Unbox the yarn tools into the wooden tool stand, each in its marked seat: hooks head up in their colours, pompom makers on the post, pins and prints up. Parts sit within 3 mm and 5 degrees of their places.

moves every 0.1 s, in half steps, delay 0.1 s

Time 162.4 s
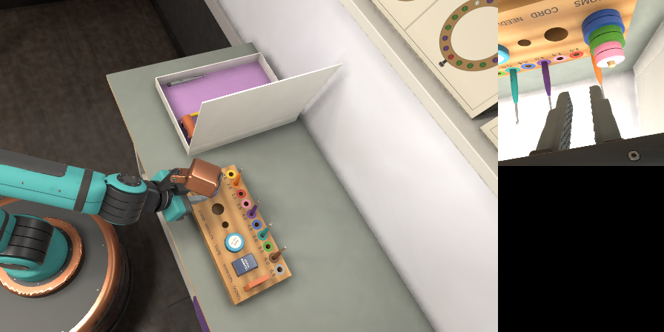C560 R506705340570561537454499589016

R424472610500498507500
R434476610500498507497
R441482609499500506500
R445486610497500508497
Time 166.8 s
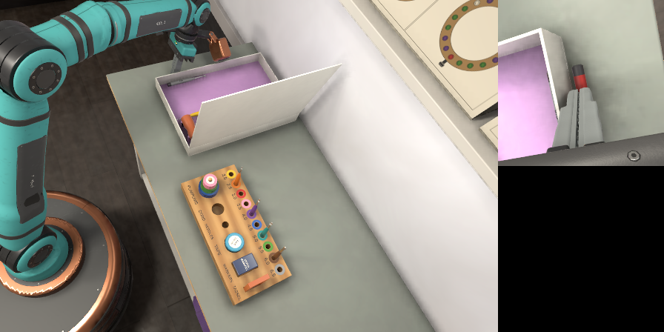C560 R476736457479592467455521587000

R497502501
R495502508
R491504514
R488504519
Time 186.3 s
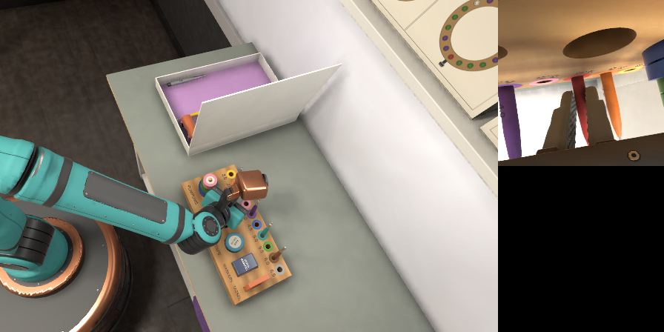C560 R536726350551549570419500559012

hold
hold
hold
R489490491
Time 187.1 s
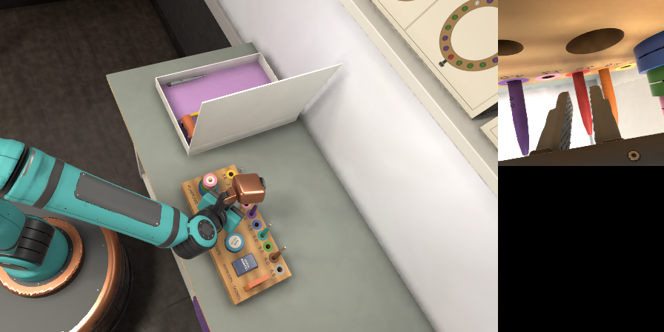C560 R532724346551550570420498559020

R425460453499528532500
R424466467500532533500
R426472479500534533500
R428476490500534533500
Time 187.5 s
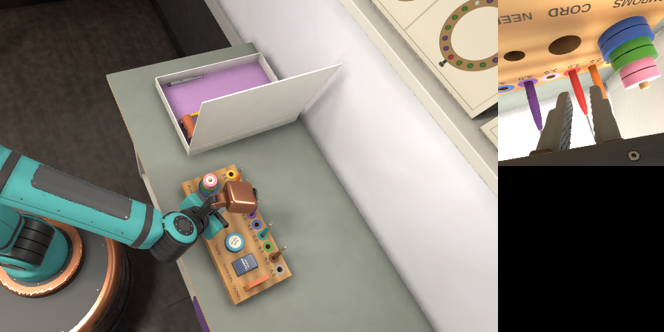C560 R520717338551560562431484571020

R431480501500536531500
R434484511500538531500
R434486518499538528500
R438488523499540528500
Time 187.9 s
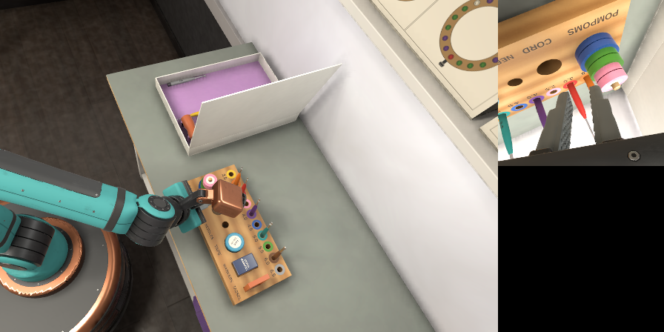C560 R509715338551569551452473584020

R443488528500540526500
R445492534500540526500
R447494540500540523500
R451496545500540523500
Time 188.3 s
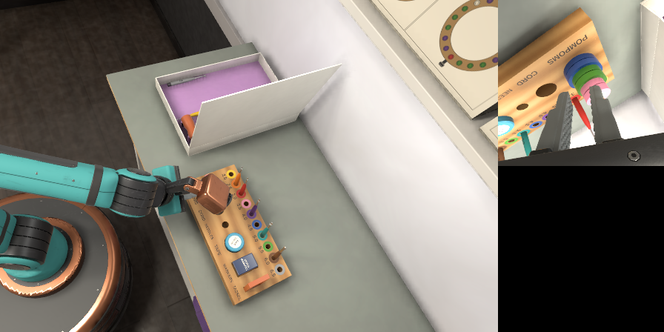C560 R499713343550577539477468592020

R454496547499540521496
R458498549500542519500
R461498551498542518500
R465500556499542516500
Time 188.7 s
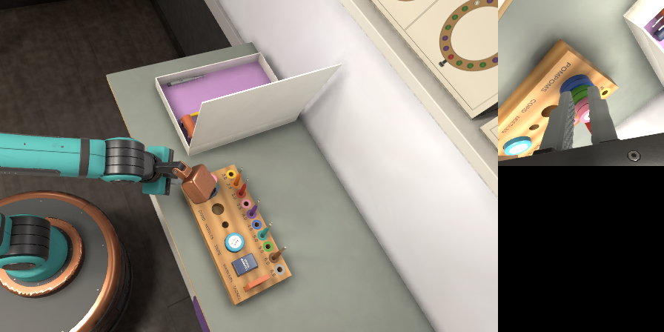C560 R492713351548583527504467594016

R467500560499542516500
R467502567499542516500
R471504572498544515500
R474506578498546515500
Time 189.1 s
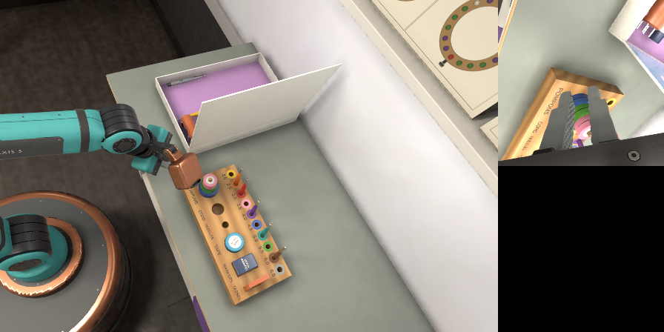C560 R486713362545588514530470591016

R478508583497546512500
R482508588497546512500
R487510593495546511500
R495512598495546511500
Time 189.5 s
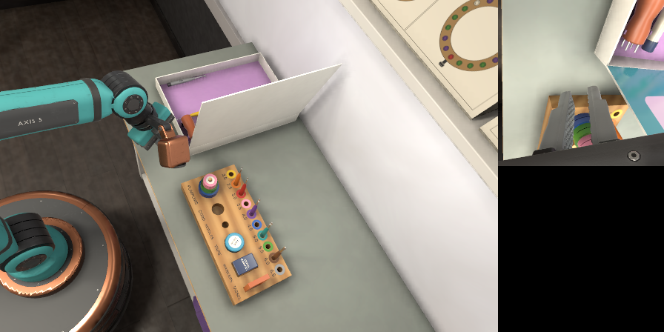C560 R482715376541591501555475580016

R501514604495546511500
R510516612494546510500
R518516618494546510500
R532518622494540510500
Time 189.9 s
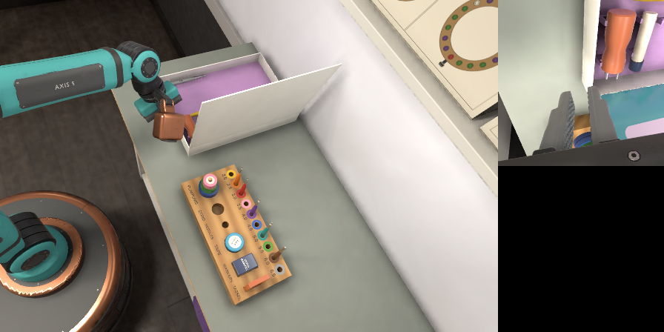C560 R483717394535593487576481562016

R544520622495532511500
R559522617495520511500
R570522610498512511500
R584522600500506512500
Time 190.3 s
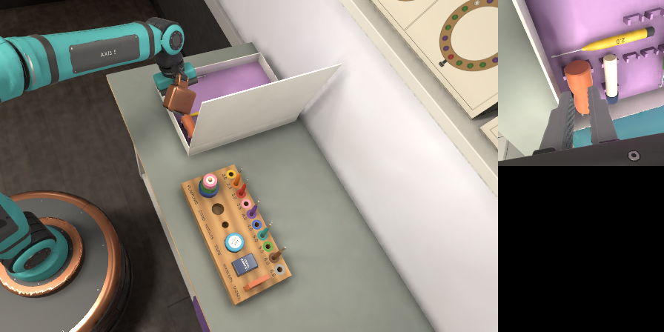C560 R491721415526594478587487548016

R595522590501502513500
R606522571501500513500
R614520555501500513500
R611518534501502513500
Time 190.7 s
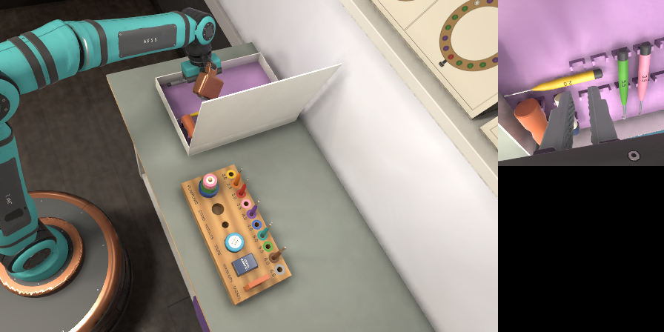C560 R507725430518596477588494547016

R601516516501502510500
R582514502500502507500
R562512492
R537508490
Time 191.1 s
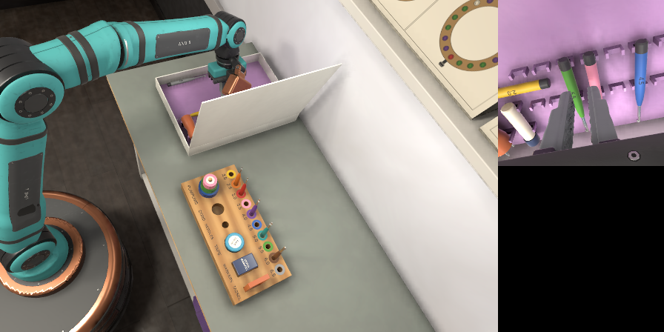C560 R523728433512597477589500546016

R519504493
hold
hold
hold
hold
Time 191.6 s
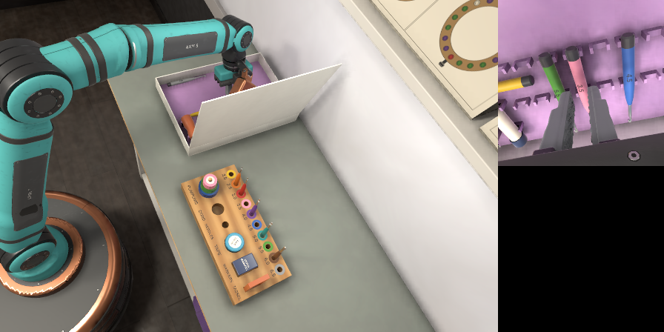C560 R527729432512597477589500546016

R499512497500498500500
R501524498
R501534498
R500534500
R498526499
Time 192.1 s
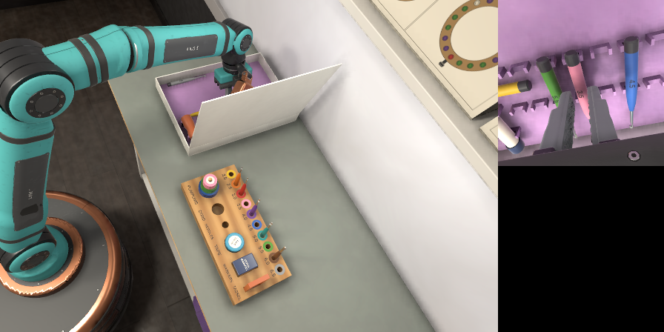C560 R527732432512597477589500546016

R498516499
hold
hold
hold
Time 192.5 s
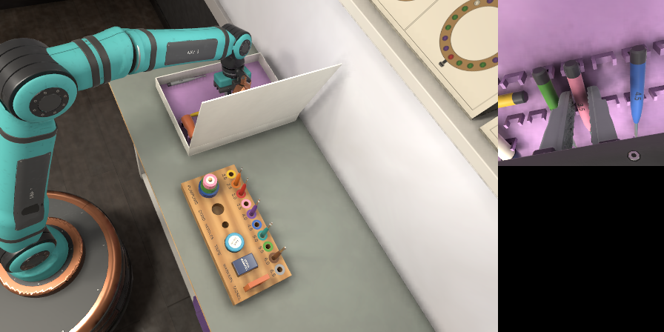C560 R527736432512597477589500547016

R498498499502500501496
hold
R499496497500500500497
hold
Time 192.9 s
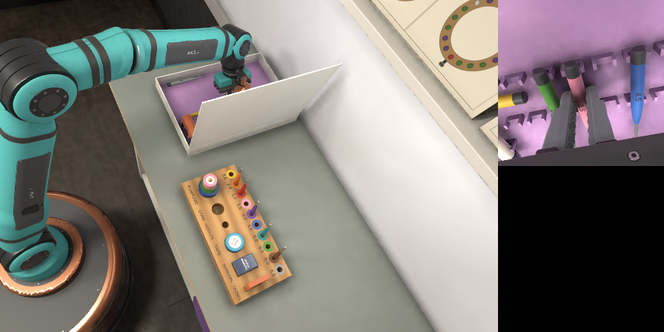C560 R527736432512597477589500546012

R498486499500500500497
R497466498500500500497
R478448491497500498497
R446440473493496493500
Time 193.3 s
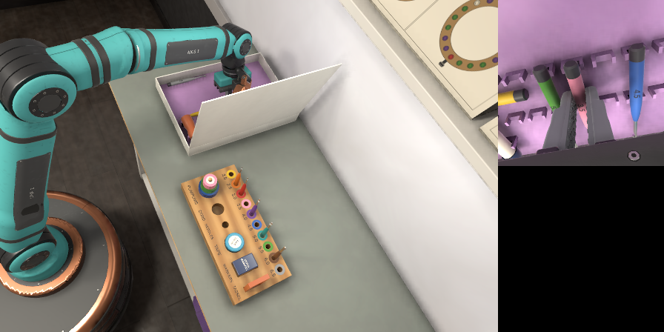C560 R527735432512597477589500546012

R412446459489494491500
R388454449488492490500
R377466444488492493500
R372474441490490496500
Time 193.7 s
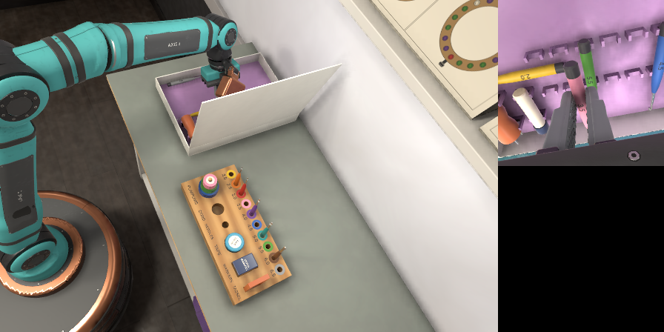C560 R515726426517595473587499549012

R370482440494490499500
R370488437497490501500
R370498437501492503500
R372506434504492505500
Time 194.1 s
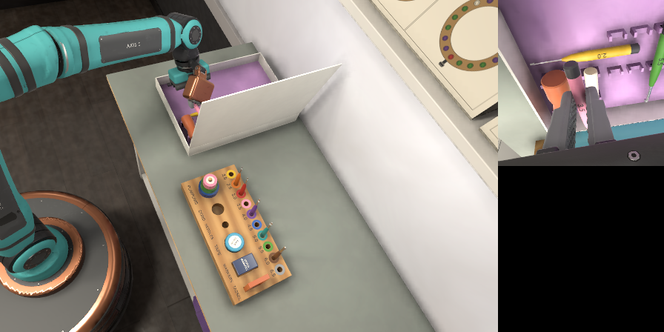C560 R494723416521593470584499554012

R377518430505492508500
R383532427508490510500
R402550434511492509500
R431566445512494510500
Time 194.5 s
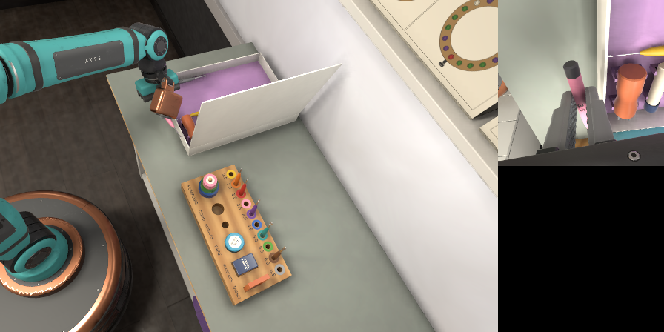C560 R473725405520594473581500558012

R460568463509496508500
R481562481
R493544493
hold
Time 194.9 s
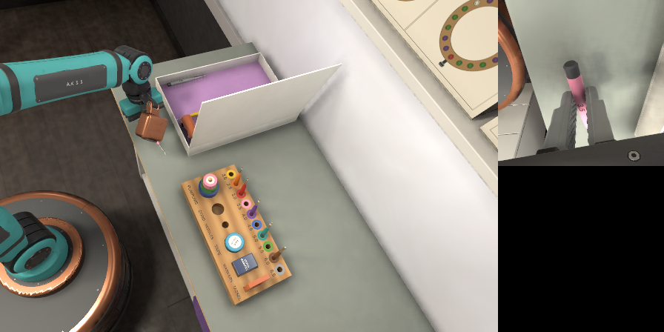C560 R464736397516596479579500561012

hold
hold
R498498499
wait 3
R499498497
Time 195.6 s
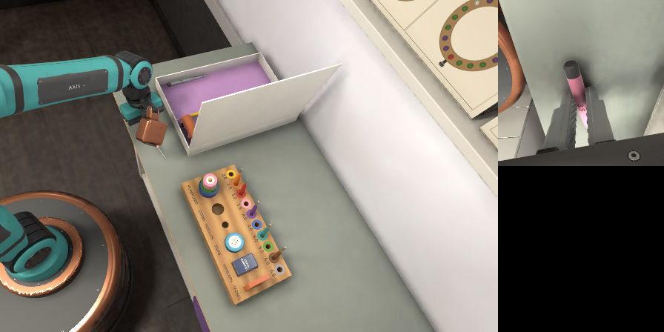C560 R464740397516597479579500561012

R499500497
hold
hold
hold
R499498497500500500508
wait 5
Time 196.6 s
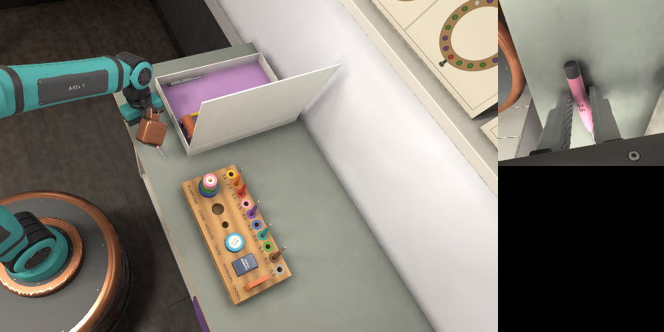C560 R464740397516597479579500561020

R499498497507500504500
R500498496519500512500
R501498494529502521500
R503498495535502524500
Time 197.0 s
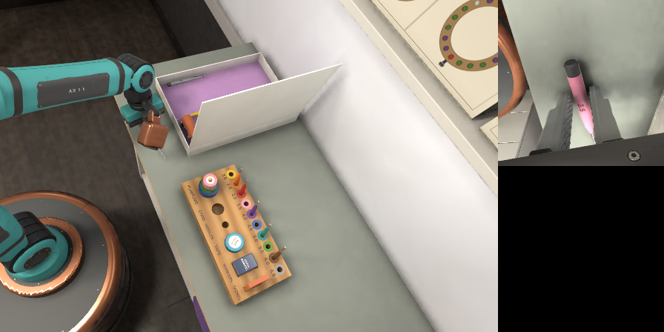C560 R464740397512598485579500561020

R503498495536500525500
R503496495536500525500
R504496493535500527500
R504494493535500527500
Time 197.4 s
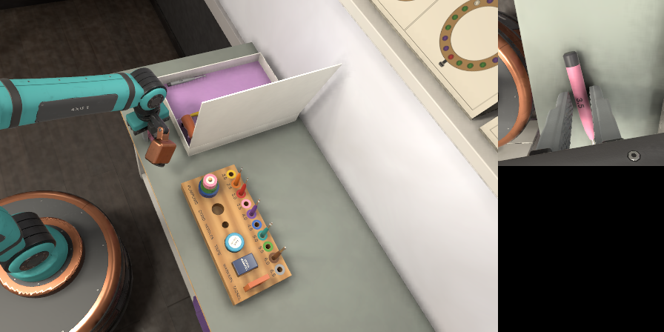C560 R464740396496600505580500561020

R502494497536500525500
R498494499536500525500
R496494502536500525500
R496496502535500527500
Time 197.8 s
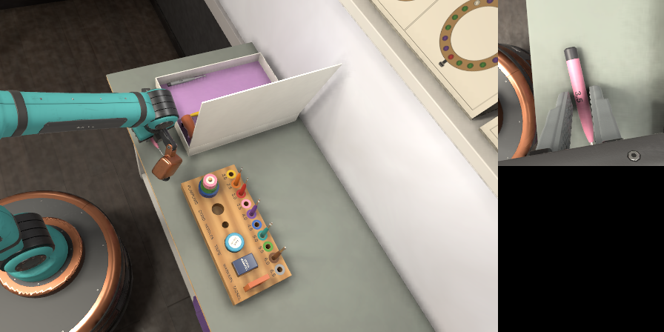C560 R465739395481595526580500561020

R498496503529500521500
R499498502518500513500
R498498499508500505500
hold
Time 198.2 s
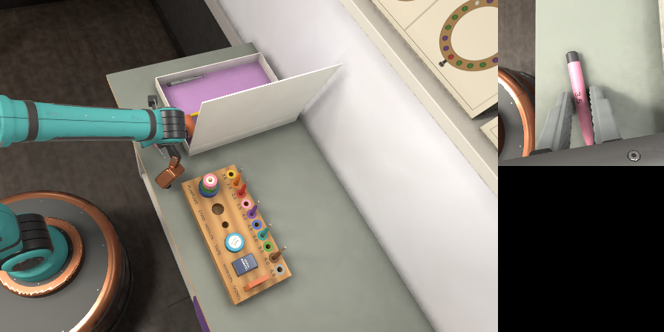C560 R465739396470587539579500561020

R498498499
hold
R498498499500500500496
R498498499
R498498499500500500496
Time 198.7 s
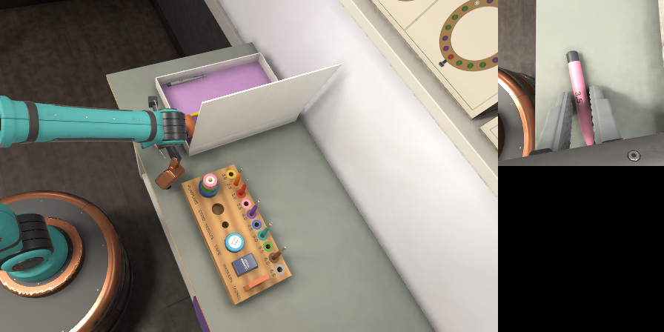C560 R465739396470586540580500561017

hold
R500498500500500500497
hold
R498498499500500500497
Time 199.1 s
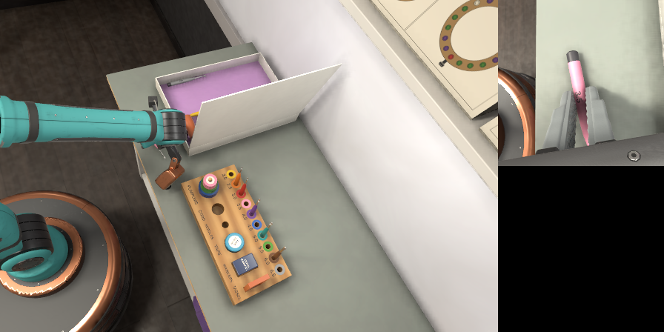C560 R465739396470586540580500561012

R498498499500500500497
R498498499500500500497
R498498499500500500497
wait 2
R498478499
R499458497500498496500
R507438488504492486500
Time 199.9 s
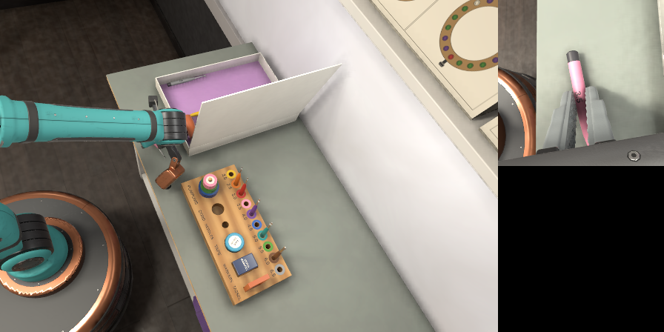C560 R465738396470586540580500561012

R517432473507484474500
R527432453510478466500
R534436441510476461500
R539442430509474459500
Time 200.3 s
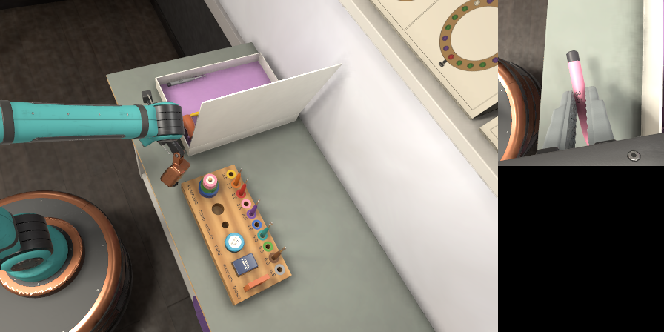C560 R468727391479589541573486567012

R541448424508474458500
R543454421505474458500
R544458419505476458500
R547462418503476457500
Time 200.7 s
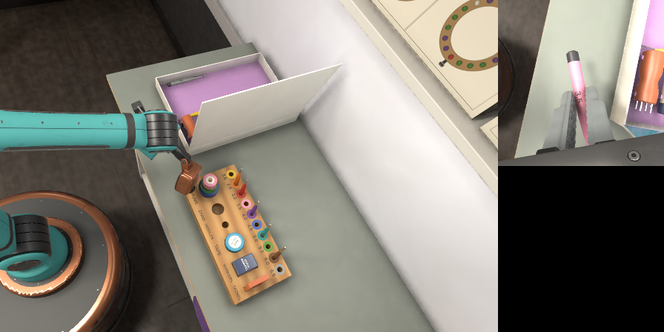C560 R475718378493590544556467576012

R547466418503474457500
R547470418502474456500
R548472419499474457500
R549476422497476456500
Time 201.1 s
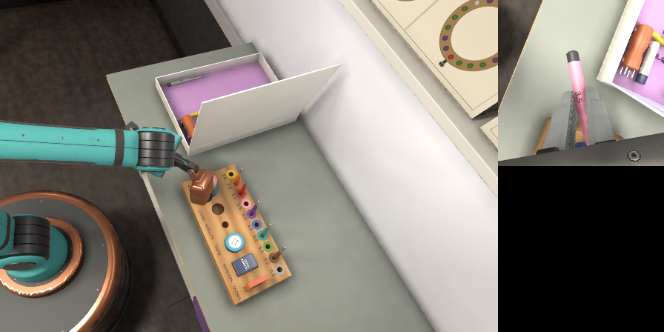C560 R484713365509588546534454582012

R551478426497476456500
R554482430497476456500
R557484432497476456500
R556488436494478456500
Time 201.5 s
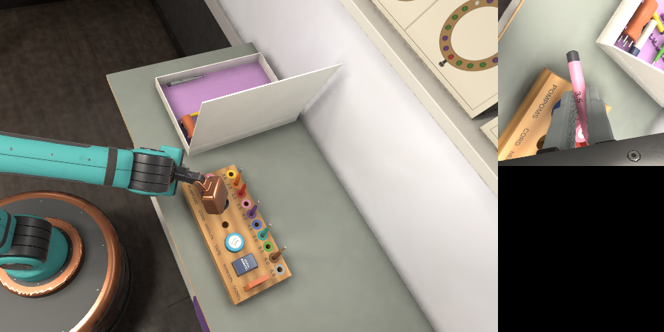C560 R493709353524585548509449586012

R559490440493478455500
R562492447492478457500
R563494452492478457500
R566498459490480456500
